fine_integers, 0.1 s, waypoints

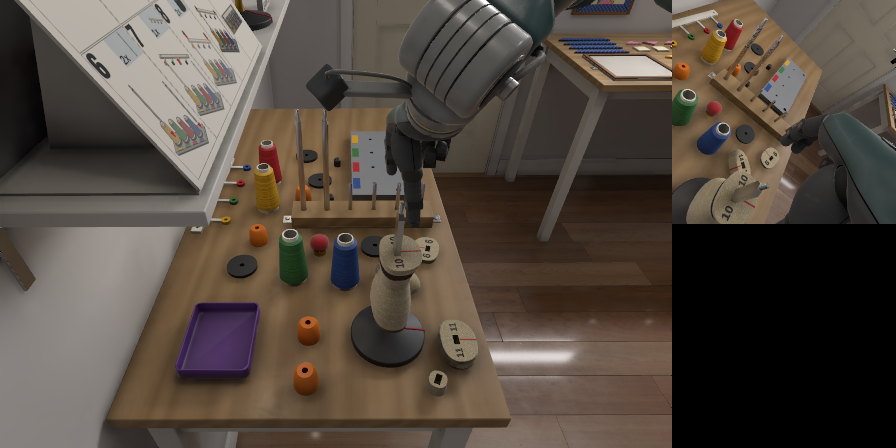R 465 -297 294, -5 -3 -100, 22 -98 1, 89, tips 15 -5 124, 23 98 125, 6 99 125, -10 40 66, -21 39 60. Base. Camera 475 139 591, 13 -76 -63, -99 -16 -1
46488,-29674,29446,31023,3381,-820,8852,1489,-513,12408,2348,9825,12539,646,9854,12531,-988,4005,6603,-2139,3895,5975,0,0,0

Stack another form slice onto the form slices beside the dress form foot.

46479,-29682,28867,31038,3391,-890,8809,1475,-498,12410,2437,9841,12537,642,9873,12531,-999,3957,6471,-2115,3896,5975,-14,-13,3
